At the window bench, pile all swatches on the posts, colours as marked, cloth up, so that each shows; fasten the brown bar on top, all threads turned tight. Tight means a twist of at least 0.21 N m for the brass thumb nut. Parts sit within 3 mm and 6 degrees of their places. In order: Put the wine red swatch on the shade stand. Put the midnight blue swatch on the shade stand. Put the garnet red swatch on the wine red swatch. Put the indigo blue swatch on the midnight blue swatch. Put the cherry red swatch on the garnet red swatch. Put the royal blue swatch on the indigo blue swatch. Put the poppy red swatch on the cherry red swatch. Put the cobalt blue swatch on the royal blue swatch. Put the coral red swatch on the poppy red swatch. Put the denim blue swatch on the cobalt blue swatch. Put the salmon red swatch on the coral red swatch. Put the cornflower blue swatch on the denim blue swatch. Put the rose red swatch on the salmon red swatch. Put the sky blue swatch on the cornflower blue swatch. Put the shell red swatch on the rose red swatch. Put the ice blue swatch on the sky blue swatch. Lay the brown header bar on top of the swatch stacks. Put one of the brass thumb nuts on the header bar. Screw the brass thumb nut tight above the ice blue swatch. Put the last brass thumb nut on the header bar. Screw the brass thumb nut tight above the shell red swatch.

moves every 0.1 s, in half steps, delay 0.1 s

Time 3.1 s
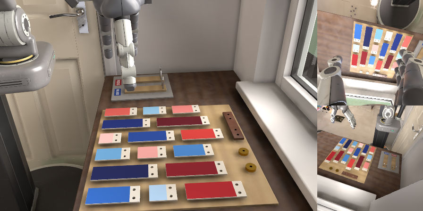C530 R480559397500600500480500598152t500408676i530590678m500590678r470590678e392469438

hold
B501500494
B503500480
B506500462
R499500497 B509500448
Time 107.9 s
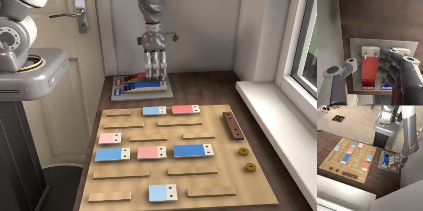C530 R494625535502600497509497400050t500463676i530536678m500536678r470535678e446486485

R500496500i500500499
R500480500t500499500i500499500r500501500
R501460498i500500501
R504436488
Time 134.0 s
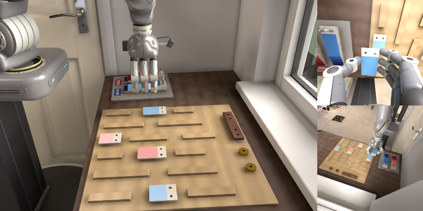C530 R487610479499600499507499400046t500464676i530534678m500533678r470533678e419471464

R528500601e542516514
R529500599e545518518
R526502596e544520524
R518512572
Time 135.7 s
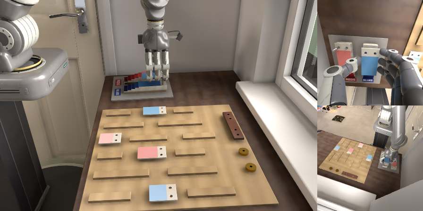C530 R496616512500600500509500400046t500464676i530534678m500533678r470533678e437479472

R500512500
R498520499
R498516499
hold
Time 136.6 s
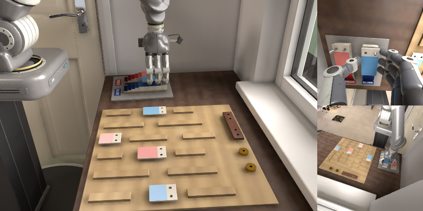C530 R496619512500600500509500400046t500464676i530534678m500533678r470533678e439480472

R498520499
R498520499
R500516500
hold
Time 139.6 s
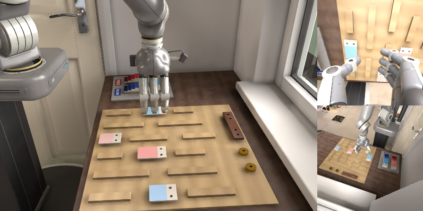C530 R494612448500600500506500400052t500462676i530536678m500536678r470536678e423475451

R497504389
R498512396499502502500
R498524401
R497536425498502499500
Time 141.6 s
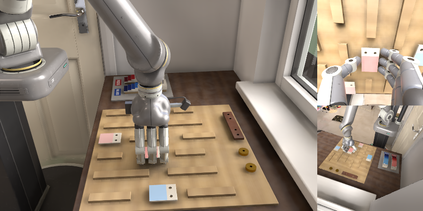C530 R493629410500600499503499400051t500462676i530536678m500536678r470536678e431486431

Rm500501500
Rt500501500m500499500r500499500
Rt500504500i500498500m500498500r500498500
Rt500505500m500497500r500497500
hold
R501500498t500505500i500498500r500498500
R501492498i500497500m500498500r500498500
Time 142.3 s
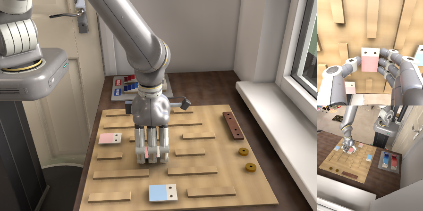C530 R493629410500600499503499400048t500463676i530535678m500534678r470534678e431486431

R501472498t500505499m500497499r500497499
R501448503i500497499m500496499
R499432520t500505499
R499426542
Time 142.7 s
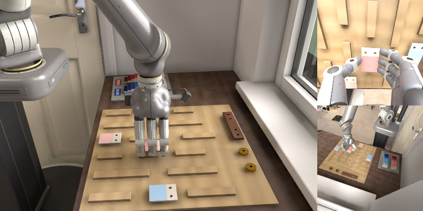C530 R493621411500600499503499400046t500464676i530534678m500534678r470534678e428483433

R500440567m500497500
R500466589
R501486601502498501500
R500496603e497488532
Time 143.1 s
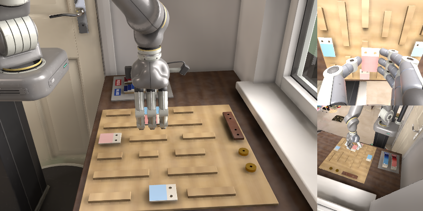C530 R493611424500600498503498400046t500464676i530534678m500534678r470534678e421476444

R500500603e499492529
R502500604500498500500e503494530
R501500606
R500500603502498501500
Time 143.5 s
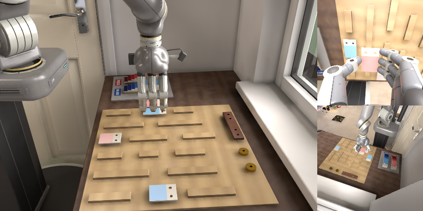C530 R493610450500600498505498400046t500464676i530534678m500534678r470534678e421474452

R500500603
R500498603
R500498603502498501500
R500500603
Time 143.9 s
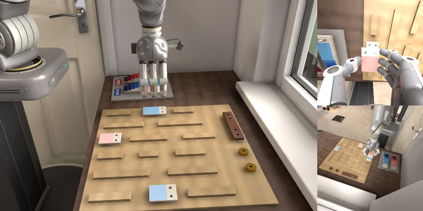C530 R493610473500600499506499400046t500464676i530534678m500534678r470534678e423473459

R500500603
R500500603501498498500
R501500601e524510523
R502500604
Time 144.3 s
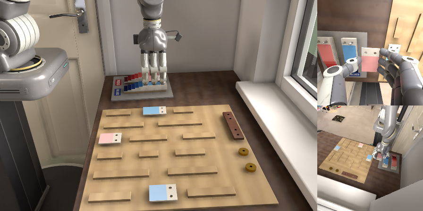C530 R494610496500600499507499400046t500464676i530534678m500534678r470534678e426474466

R502498604502498501500
R499500605
R500500603
R500502598
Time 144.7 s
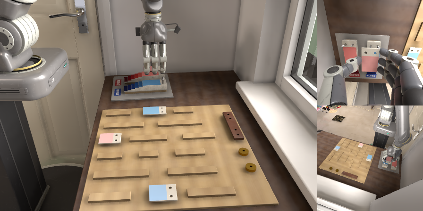C530 R494610519499600499508499400046t500464676i530534678m500534678r470534678e433477473

R501508583
R500518554e526518520
R500518527e519514507
R500508509
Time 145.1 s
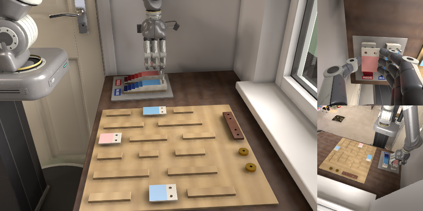C530 R494613534499600499508499400046t500464676i530534678m500533678r470534678e439481480

hold
hold
hold
hold
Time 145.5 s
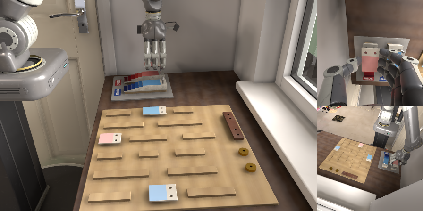C530 R494613535499600499508499400046t500464676i530534678m500533678r470534678e440482481

R500510500501498498500
R500516500503496499500
R500512500
R498504499
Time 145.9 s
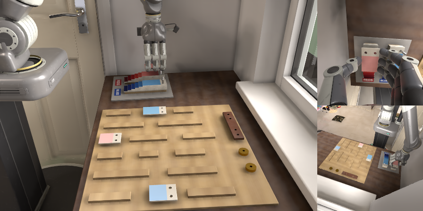C530 R494615535500600501509501400046t500464676i530534678m500533678r470534678e441482480

R498502499
hold
R502502501
hold
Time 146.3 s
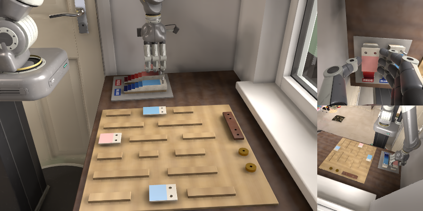C530 R494616535500600501509501400046t500464676i530534678m500534678r470533678e441483480

R500510500
R498520499
R498516499
hold
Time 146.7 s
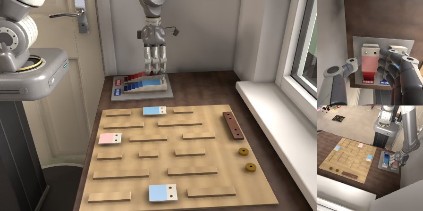C530 R494619535500600501510501400046t500464676i530534678m500534678r470533678e443484481

R501500498
hold
R502502501
hold
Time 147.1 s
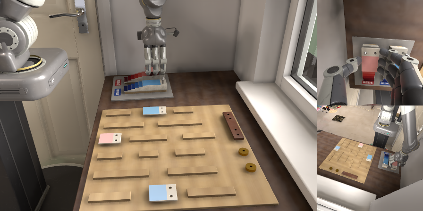C530 R494619535500600501510501400046t500464676i530534678m500533678r470533678e443484481

R499508502
R498516499
R498516499
R500512500
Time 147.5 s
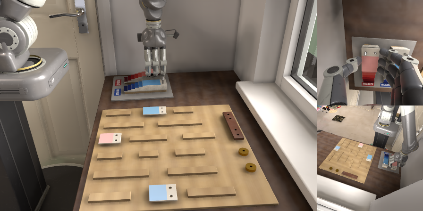C530 R494621535500600501509501400046t500464676i530534678m500533678r470533678e444485482

R500506500
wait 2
Rt500504499i500499500r500499500
Rt500501500m500499500
Rt500499500i500501500m500501500r500501500
Rt500498500i500502500m500502500r500502500
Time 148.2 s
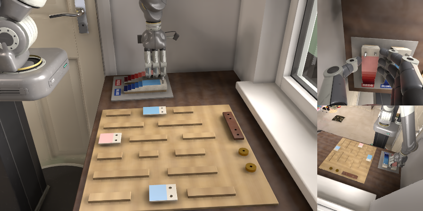C530 R494623535500600501510501400048t500463676i530535678m500534678r470534678e445485482

Rt500498500i500503500m500503500r500502500
Ri500502500m500502500r500502500
R500496500i500501500r500501500
R500478500t500499500
R500456496
R500442473
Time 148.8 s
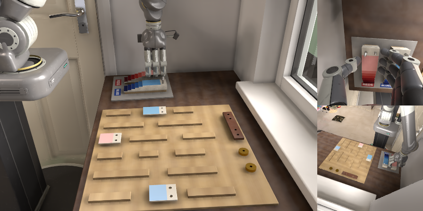C530 R494621535500600501509501400052t500462676i530537678m500536678r470536678e444484482

R500440446r500501500
R501466418500502500500e461472458
R500494397497504501500e472482457
R502508389
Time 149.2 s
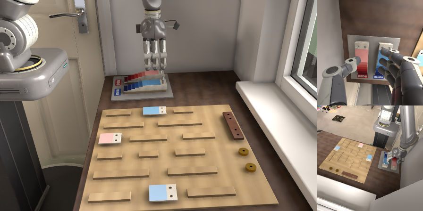C530 R494610527501600501509501400052t500461676i530537678m500536678r470536678e435478475

R502508389499502502500
R502506389499504502500
R501506391
R501506391498502499500
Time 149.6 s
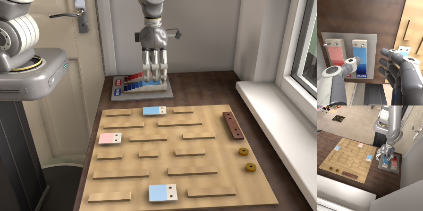C530 R494611502500600500507500400052t500461676i530537678m500536678r470537678e429475467

R501508391498504499500
R502518394e498504463
R500530406497502501500e511510461
R501540440
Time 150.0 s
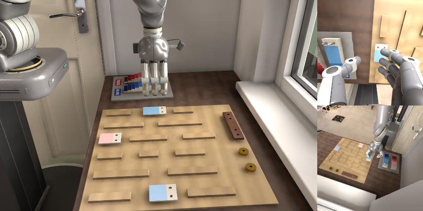C530 R494613478500600500504500400052t500461676i530537678m500536678r470537678e426475459

R500546478
R500540496
R498530499
R499514502
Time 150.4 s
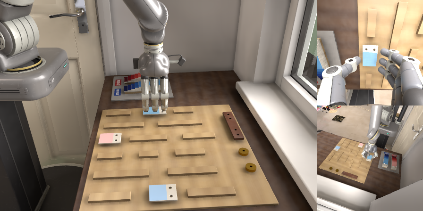C530 R494623467499600499504499400052t500461676i530537678m500537678r470537678e432478455

hold
hold
hold
R501510498
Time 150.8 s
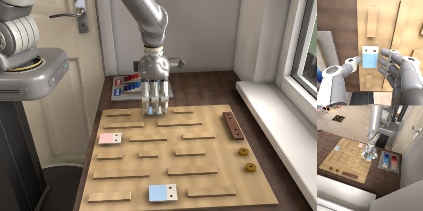C530 R494625467500600499504499400052t500461676i530537678m500537678r470537678e434479455

R503520499
R502524501
R502520501
R500512500
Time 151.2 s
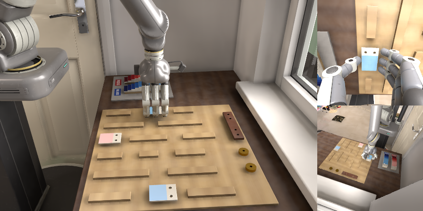C530 R495628467500600499504499400052t500461676i530537678m500537678r470537678e436481454

hold
hold
Rt500501500
Rt500504499i500499500m500498500r500498500
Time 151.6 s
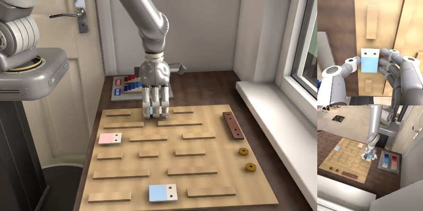C530 R495629467500600498504498400052t500461676i530537678m500536678r470537678e437481455

Rt500505499i500498500
Rt500505499m500497500r500497500
Ri500498500
hold
R498498499
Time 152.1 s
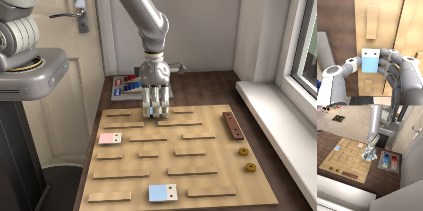C530 R495629467500600498504498400050t500463676i530535678m500536678r470535678e437481455

R498488499
R499468502t500505499i500498500m500497500r500498500
R500444504
R501430521i500497500
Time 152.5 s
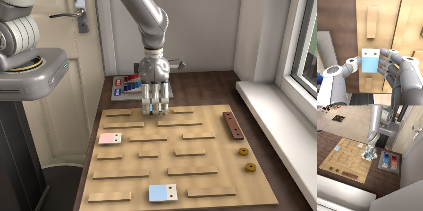C530 R495626467500600498504498400047t500464675i530535678m500535678r470535678e435480455

R502428546502498501500
R503444571502496501500t500505499r500497499
R502470590m500497499e496496525
R504488600499498502500e513504522
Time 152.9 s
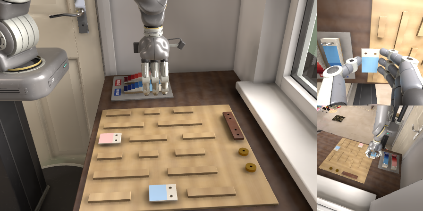C530 R495611479500600499505499400047t500464675i530534678m500534678r470534678e426474460

R504496600499496502500
R504500600502496501500
R502502599
R503508584503498499500
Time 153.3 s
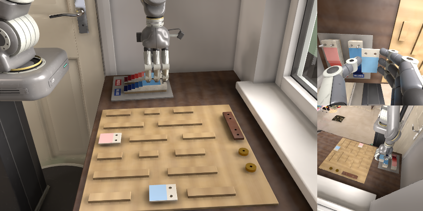C530 R496610501499600499507499400046t500464675i530534678m500534678r470534678e430476466

R501516556
R501518530
hold
hold
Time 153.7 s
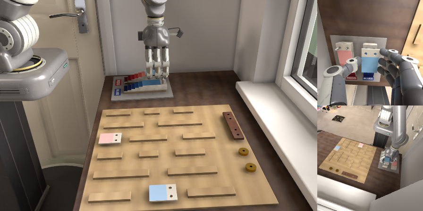C530 R496613512499600499508499400046t500464675i530534678m500534678r470534678e435478471

hold
hold
R500510500499500497500
R501518503
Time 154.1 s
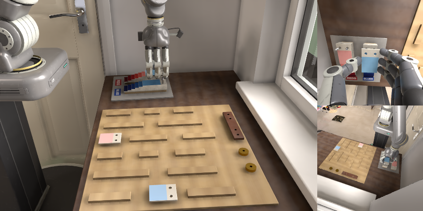C530 R496613512500600500508500400046t500464675i530534678m500534678r470534678e435478471

R501514503
hold
hold
R501500498
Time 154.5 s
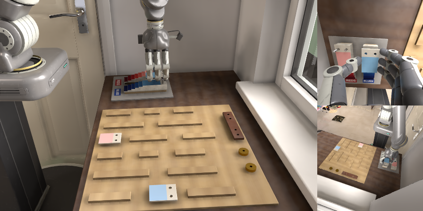C530 R496616513501600499508499400046t500464675i530534678m500534678r470534678e437479472

R502502501498500499500
hold
R499510502
R499520497
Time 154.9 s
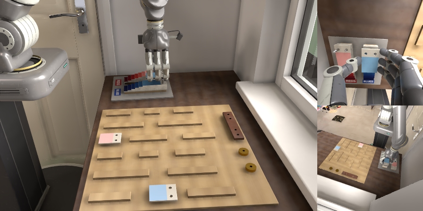C530 R497616513501600499508498400046t500464675i530534678m500534678r470534678e437479472

R499516497
R498506499
hold
R503500499
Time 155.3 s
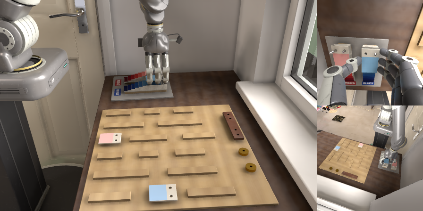C530 R496619512501600499508498400046t500464675i530534678m500534678r470534678e438480473

R502502501
hold
R499508502
R500514500
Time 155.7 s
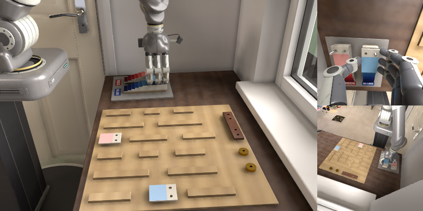C530 R496620513501600499508498400046t500464675i530534678m500534678r470534678e439480473

R500516500
R500514500
hold
hold
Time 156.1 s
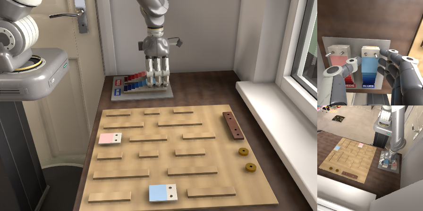C530 R496623513501600499508498400046t500464675i530534678m500534678r470534678e441482473

hold
hold
Rt500503500m500498500r500499500
Rt500501500i500499500m500499500
Rt500499500i500501500m500501500r500501500
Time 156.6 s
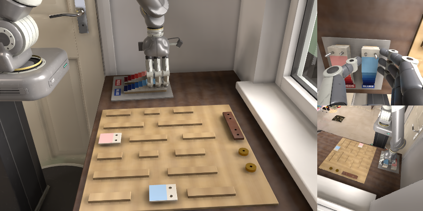C530 R496623513501600499508498400047t500464676i530534678m500534678r470534678e441482473

Rt500498500i500503500m500502500r500502500
Ri500502500m500502500
hold
R498496499i500501500m500501500r500501500
R498480499
R499462497t500499500e478484487
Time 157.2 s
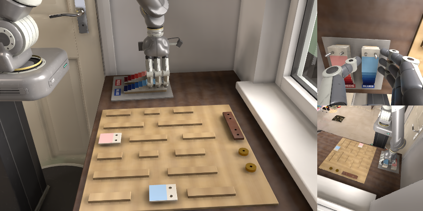C530 R496622513501600499508498400051t500462676i530536678m500536678r470536678e441482473

R493444483
R485436463
R472458439
R465488418
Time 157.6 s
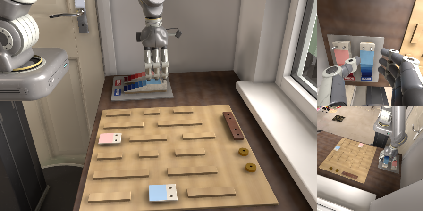C530 R495613510502600499508498400052t500461676i530537678m500536678r470536678e431476470

R462504405r500501500
R459506403501502503500
R458504405
R460504406
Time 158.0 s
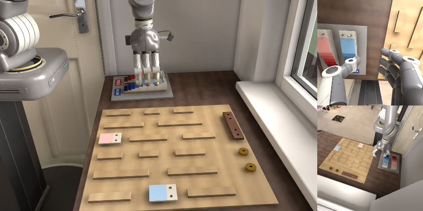C530 R488610492502600499508499400052t500461676i530537678m500536678r470537678e420471466

R460504406499502502500
R461504407
R461504407497502501500
R460504406
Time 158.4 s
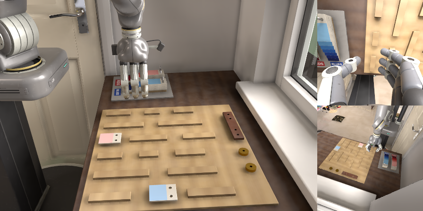C530 R477611468501600500507500400052t500461676i530537678m500536678r470537678e411469464

R460504406499502502500
R460504406
R461504407
R460508409497502501500
